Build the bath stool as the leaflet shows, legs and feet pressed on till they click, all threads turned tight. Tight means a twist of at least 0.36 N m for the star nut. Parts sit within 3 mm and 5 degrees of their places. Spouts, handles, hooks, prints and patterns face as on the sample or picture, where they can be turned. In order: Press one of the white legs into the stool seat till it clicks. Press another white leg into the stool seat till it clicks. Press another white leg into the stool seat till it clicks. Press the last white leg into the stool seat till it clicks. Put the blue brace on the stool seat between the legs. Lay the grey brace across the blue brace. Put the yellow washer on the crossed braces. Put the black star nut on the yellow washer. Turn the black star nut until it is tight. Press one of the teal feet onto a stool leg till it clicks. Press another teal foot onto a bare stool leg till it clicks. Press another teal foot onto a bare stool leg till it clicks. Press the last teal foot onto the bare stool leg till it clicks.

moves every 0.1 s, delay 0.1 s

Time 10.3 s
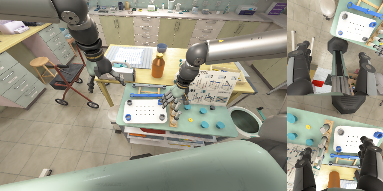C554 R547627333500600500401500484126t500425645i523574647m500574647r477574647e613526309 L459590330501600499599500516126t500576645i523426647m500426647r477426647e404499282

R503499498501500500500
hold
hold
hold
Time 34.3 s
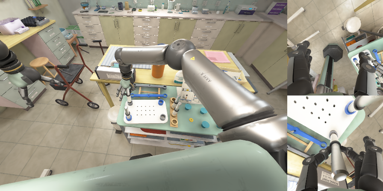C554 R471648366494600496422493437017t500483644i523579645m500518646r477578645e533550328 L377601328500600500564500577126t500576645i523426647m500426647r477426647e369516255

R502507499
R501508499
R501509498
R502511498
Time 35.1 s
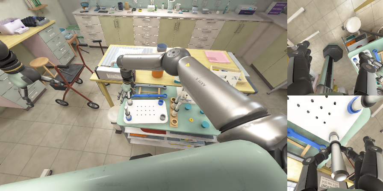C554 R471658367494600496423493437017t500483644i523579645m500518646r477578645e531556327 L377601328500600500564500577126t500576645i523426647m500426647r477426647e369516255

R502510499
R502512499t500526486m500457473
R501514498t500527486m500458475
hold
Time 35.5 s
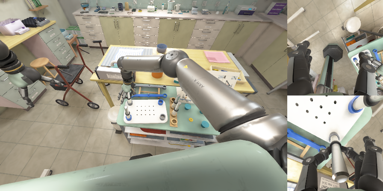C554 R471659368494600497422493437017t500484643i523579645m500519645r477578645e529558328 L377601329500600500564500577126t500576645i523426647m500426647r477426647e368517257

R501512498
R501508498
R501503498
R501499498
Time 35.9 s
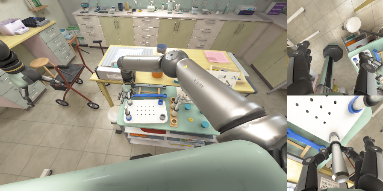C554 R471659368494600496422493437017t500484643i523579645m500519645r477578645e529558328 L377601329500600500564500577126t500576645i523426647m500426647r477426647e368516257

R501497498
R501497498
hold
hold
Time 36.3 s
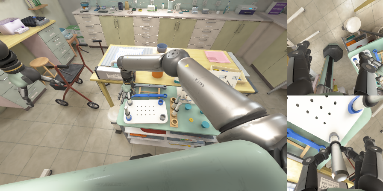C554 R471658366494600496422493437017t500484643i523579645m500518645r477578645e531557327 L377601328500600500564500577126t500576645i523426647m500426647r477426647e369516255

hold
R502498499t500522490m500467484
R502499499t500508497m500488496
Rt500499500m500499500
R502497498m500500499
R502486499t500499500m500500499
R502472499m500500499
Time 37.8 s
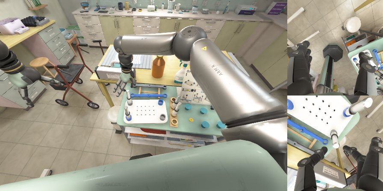C554 R476632365494600496422493437042t500470645i523596635m500529647r477598633e543539330 L377601328500600500564500577126t500576645i523426647m500426647r477426647e369516255

R546493487500502500500
R551496485500502499500e549493501
R552499484500502499500e549494498
R552500484500502499500i500501499e550497495
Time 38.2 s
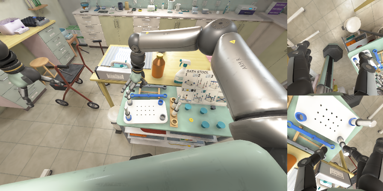C554 R495629360495600496421494439042t500470645i523602630m500529647r477602630e565535330 L377601328500600500564500577126t500576645i523426647m500426647r477426647e368516255

R553502484500502500500e550500492
R554503485500502500500e549501489
R553504485500502499500e545502487
R553505484500502499500e544503484
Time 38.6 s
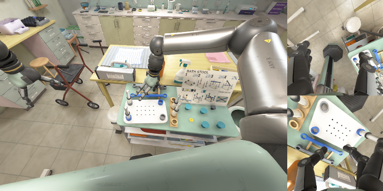C554 R515630354495600497419494442042t500470645i523603629m500529647r477602630e583535327 L377601328500600500564500577126t500576645i523426647m500426647r477426647e368516255

R553506485500502499500e544504481
R553505485500503500500e543506478
R552505485e542505475
R552506485500502499500
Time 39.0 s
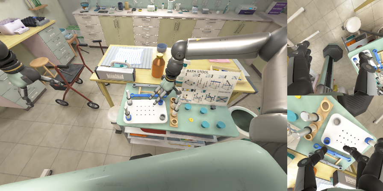C554 R540633347495600498417494445042t500470645i523603629m500529647r477602630e608537315 L377601328500600500564500577126t500576645i523426647m500426647r477426647e368516255

R547506486500502499500
R540505488500502499500
R528505491
R518505495
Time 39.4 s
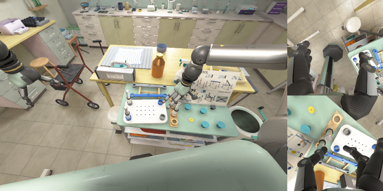C554 R559636342496600498415495447042t500469645i523603629m500529647r477602630e620540305 L377601328500600500564500577126t500576645i523426647m500426647r477426647e368516255

R508502497
R502500499
hold
hold
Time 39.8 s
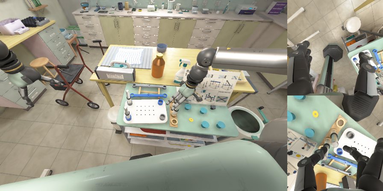C554 R562637342496600498415495447042t500469645i523603629m500529647r477602630e622541304 L377601328500600500564500577126t500576645i523426647m500426647r477426647e368516255

R500505498501501500500
R499512498
R499523498
R500532499e494510508
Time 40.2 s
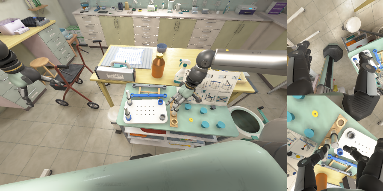C554 R562641342496600499415496448042t500469645i523603629m500529647r477602630e621543305 L377601328500600500564500577126t500576645i523426647m500426647r477426647e368516255

R501536499e492513509
R500535499t500502500m500498500e492515509
R500528499t500505500m500495500e492512508
R500521499
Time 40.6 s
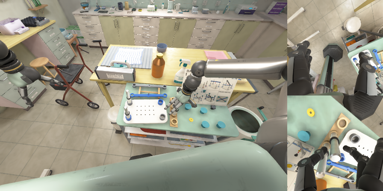C554 R562656341496600498415496448040t500470645i523603629m500528647r477602630e618549308 L377601328500600500564500577126t500576645i523426647m500426647r477426647e368516255

R500511499t500505500m500495500
R500505499t500505500m500495500
Rt500505500m500495500
R501500499t500505500m500495500
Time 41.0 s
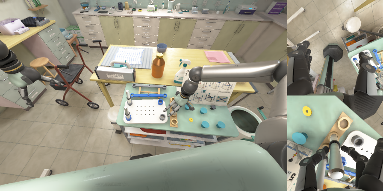C554 R562661342496600498415496448029t500476645i523603629m500522647r477602630e617550309 L377601328500600500564500577126t500576645i523426647m500426647r477426647e368516255

Rt500505500m500495500
Rt500505500m500495500
Rt500501500m500498500
R500498499t500511495i500497503m500482492r500498502
R500494499t500522489i500494505m500466481r500494505
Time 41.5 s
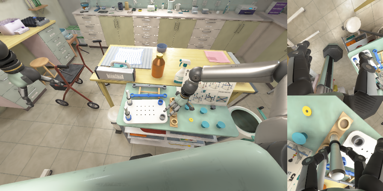C554 R562661342496600499415496448021t500480645i523603629m500519647r477602630e618550309 L377601328500600500564500577126t500576645i523426647m500426647r477426647e368516255

R500489499t500530484i500494505m500457472
R500483499i500494505m500459474r500494505
R500480499i500494505r500494505
R500481498i500494505m500458474r500493505
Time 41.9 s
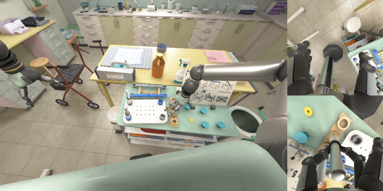C554 R562657342496600499415496448017t500482644i523597634m500517646r477597634e619548308 L377601328500600500564500577126t500576645i523426647m500426647r477426647e368516255

R500484499i500493505r500493505
R500490499
Rr500496503
hold
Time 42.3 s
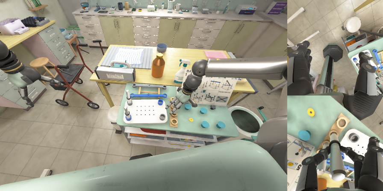C554 R562651342496600499415496448017t500482644i523590639m500517646r477589640e620546306 L377601328500600500564500577126t500576645i523426647m500426647r477426647e368516255

Ri500498501r500499501
R499498498r500501499
R493493496500498500500
R484487494500495500500i500497502
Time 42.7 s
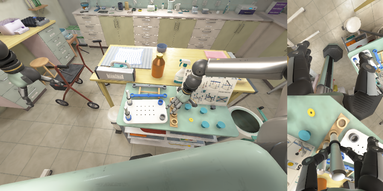C554 R561650341496600498415496447017t500482644i523587641m500517646r477586642e619546307 L377601328500600500564500577126t500576645i523426647m500426647r477426647e368516255

R471487490500491500500e484490515
R462490487500489500500
R460495486499488500500
R463500486499489501500i500501499
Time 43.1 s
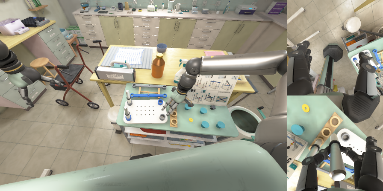C554 R550646338496600498422496438017t500482644i523585642m500517646r477585643e613543312 L377601328500600500564500577126t500576645i523426647m500426647r477426647e368516255

R473504490500492501500
R484505493500494501500
R493503496i500498501
hold
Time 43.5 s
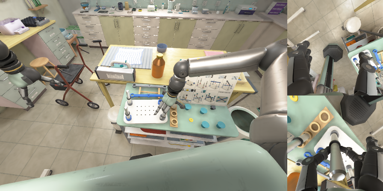C554 R538648333496600497431495428017t500482644i523585642m500517646r477584643e605544319 L377601328500600500564500577126t500576645i523426647m500426647r477426647e368516255

hold
Ri500497501
hold
R501502499
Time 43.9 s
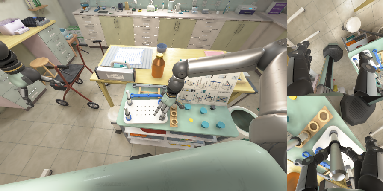C554 R537648333496600497431495428017t500482644i523581644m500517646r477584643e604544319 L377601328500600500564500577126t500576645i523426647m500426647r477426647e368517255

R501505499t500528486i500497501
R501506499
R501506499
R501507499
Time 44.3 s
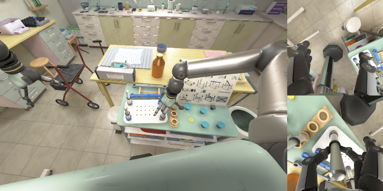C554 R537650333496600496431495428017t500482644i523579644m500517646r477584643e604546319 L377601328500600500564500577126t500576645i523426647m500426647r477426647e368517255

R501509499
R501511499e494505503
R501513499e495504503
R501513499
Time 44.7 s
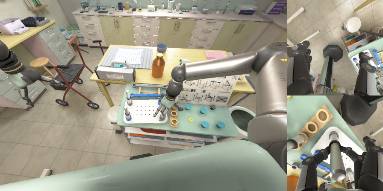C554 R538655333496600496431495428017t500482644i523579645m500517646r477584643e603547320 L377601328500600500564500577126t500576645i523426647m500426647r477426647e368516255

R500512499
R501511499
R501510499
R501511499
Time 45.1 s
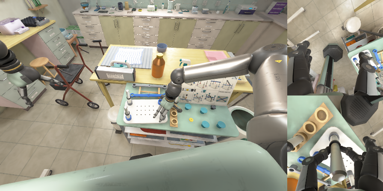C554 R537658334496600497431495428017t500482644i523579645m500517646r477584643e602549321 L377600328500600500564500577126t500576645i523426647m500426647r477426647e368516255

R502513499
R502513499
R502512498
R502507498
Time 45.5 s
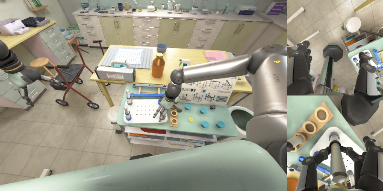C554 R537659335496600497431495428016t500483643i523579645m500517645r477584643e602550322 L377601329500600500564500577126t500576645i523426647m500426647r477426647e368516257

R502502498
R501499498
R501496498
hold
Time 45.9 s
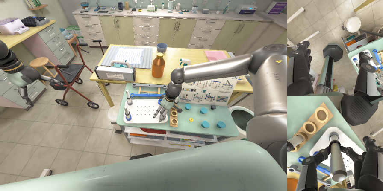C554 R537658333496600496431495428017t500482644i523579645m500517646r477584643e602549320 L377600328500600500564500577126t500576645i523426647m500426647r477426647e368516255

hold
hold
R501497499
Rt500522490m500467482r500503498
R501498499t500508497m500488495r500501499
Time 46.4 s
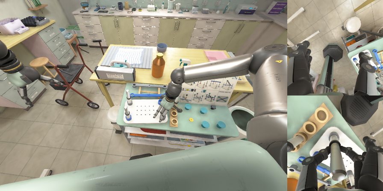C554 R537658333496600497431495428018t500482644i523579645m500517646r477584643e602549320 L377600328500600500564500577126t500576645i523426647m500426647r477426647e368516255

R501499499t500499500m500500501r500501500
Rm500501500
R501497499t500499500r500502499
R501485499m500500499
R500472499t500497500i500504498m500502499r500504498
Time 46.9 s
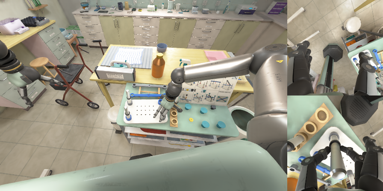C554 R538655333496600497431495428022t500480644i523579645m500520647r477585643e603548320 L377600328500600500564500577126t500576645i523426647m500426647r477426647e368516255

R500464499t500492500i500511494m500507499r500508495
R501462498t500489500i500514492m500509500r500507496e502478496
R501466498t500492501i500514492r500511492
R501470500i500511492m500504501r500507495
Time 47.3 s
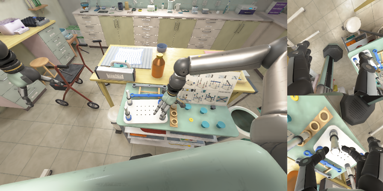C554 R537641333496600497431495428038t500471644i523592637m500527646r477592638e606540317 L377601328500600500564500577126t500576645i523426647m500426647r477426647e368516255

R505476504i500510493r500508494
R511482509500500499500t500499500r500506495
R520490517i500503498r500505496
R529495525i500504496r500504496
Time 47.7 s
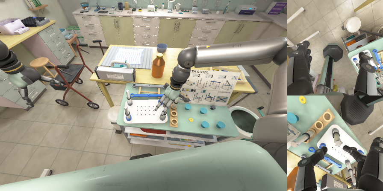C554 R542633338496600497431495428042t500470645i523599632m500529647r477600632e609536315 L377601328500600500564500577126t500576645i523426647m500426647r477426647e368516255

R536500531
R540503534i500503497e510500492
R538505533501500499500
R532505528
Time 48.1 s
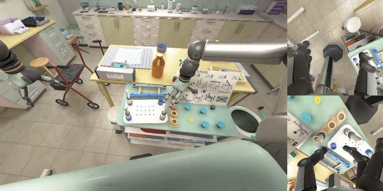C554 R556633350496600496431495428042t500470645i523602630m500529647r477602629e613537311 L377601328500600500564500577126t500576645i523426647m500426647r477426647e368516255

R523506519
R514506511
R507504505
hold
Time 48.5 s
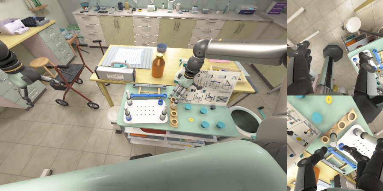C554 R564636358497600497431496428042t500470645i523602629m500529647r477602629e614538310 L377601328500600500564500577126t500576645i523426647m500426647r477426647e368516255

hold
hold
hold
R500505499
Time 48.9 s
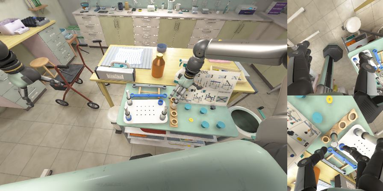C554 R565636358497600497431496428042t500470645i523602629m500529647r477602629e614538310 L377601328500600500564500577126t500576645i523426647m500426647r477426647e368516255

R499513499
R499524499
R500532499
R501537499e493515508
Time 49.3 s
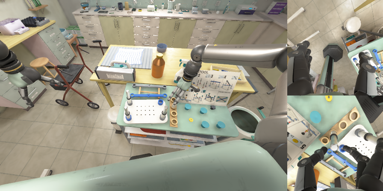C554 R564646359497600497431496428042t500470645i523602629m500529647r477602629e613543312 L377601328500600500564500577126t500576645i523426647m500426647r477426647e368516255

R501538498t500502500m500498500e492515508
R500529499t500505500m500495500
R500521499m500495500
R500511499t500505500m500495500
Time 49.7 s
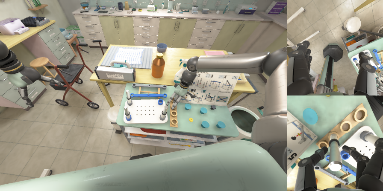C554 R564658358497600497431496428037t500472645i523602629m500526647r477602629e610547314 L377601328500600500564500577126t500576645i523426647m500426647r477426647e368516255

R501506498t500505500m500495500
R501502499t500505500m500495500
Rt500505500m500495500
Rt500505500m500495500
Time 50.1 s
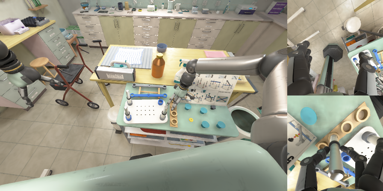C554 R564661359497600497431496428026t500477645i523602629m500521647r477602629e610549315 L377601328500600500564500577126t500576645i523426647m500426647r477426647e368516255

Rt500505500m500495500
Rt500501500m500498499
R500498499t500511495i500497502m500481492r500497503
R500494499t500522489i500495505m500466481r500495504
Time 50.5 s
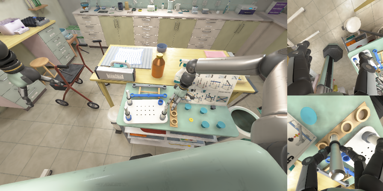C554 R564661359497600497431496428020t500480645i523602630m500518647r477602629e610549315 L377601328500600500564500577126t500576645i523426647m500426647r477426647e368516255

R500489499t500530484i500494505m500457472r500494505
R500483499i500494505m500458473r500494505
R500479499i500492506r500494505
R501480499i500495504r500493505
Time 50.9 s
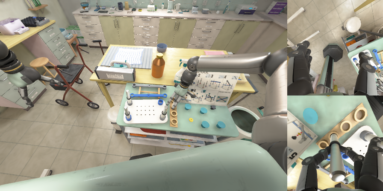C554 R564654358497600497431496428017t500482644i523591638m500517646r477595635e611546314 L377601328500600500564500577126t500576645i523426647m500426647r477426647e368516255

R500484499r500493505
R500491498r500493504
Rr500493504
Ri500499500r500493504
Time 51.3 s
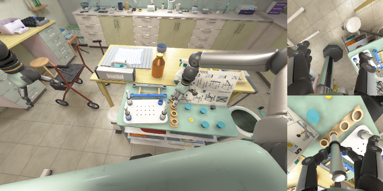C554 R564650358497600497431496428017t500482644i523590640m500517646r477587641e612545313 L377601328500600500564500577126t500576645i523426647m500426647r477426647e368516255

Rr500493504
R501497499
R500487499i500495503
R499477499i500494503
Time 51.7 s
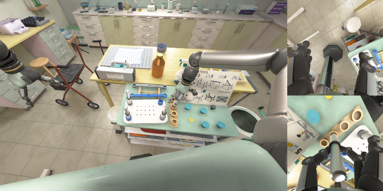C554 R564650358497600497431496428017t500482644i523588640m500517646r477581644e612544313 L377601328500600500564500577126t500576645i523426647m500426647r477426647e368516255

R496472501e498486500
R491472502e492485504
R481477505i500496502r500499500
R472482509
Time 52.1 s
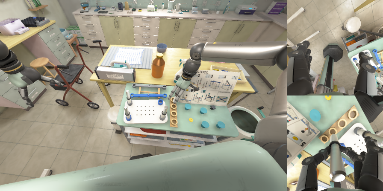C554 R560638360497600498431496428017t500482644i523582643m500517646r477580645e610538314 L377601328500600500564500577126t500576645i523426647m500426647r477426647e368516255

R465491512499500501500
R462500512i500497501r500499500
R464511511
R469519509
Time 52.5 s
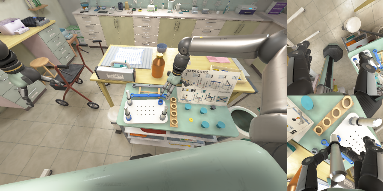C554 R544637365496600496431495428017t500482644i523577645m500517646r477578645e598539321 L377601328500600500564500577126t500576645i523426647m500426647r477426647e368516255

R479525506
R488525503
R495516500
R500504499
